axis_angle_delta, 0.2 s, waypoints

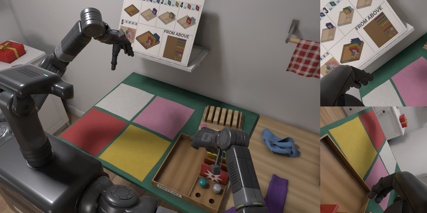R 447 -293 183, 44 1 -90, -1 100 0, 44, tips 15 17 125, 24 76 126, 6 77 125, -10 40 66, -21 39 60. L 514 116 423, 0 0 -100, -100 0 0, 96, tips 15 12 123, 21 -106 124, 4 -106 125, -13 -107 122, -28 -104 102. Base. Camera -153 -475 956, 63 40 -67, 51 -86 -3

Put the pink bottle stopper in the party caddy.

right position: 3.1 1.4 -0.1; rotation: 0.01 0.01 -1.00 10.0; thumb: 0.0 0.0 0.0; index: 0.0 -0.1 0.0; middle: 0.0 0.0 0.0; ring: 0.0 0.0 0.0; little: 0.0 0.0 0.0
left position: 0.0 0.0 0.0
base: 0.0 0.0 0.0
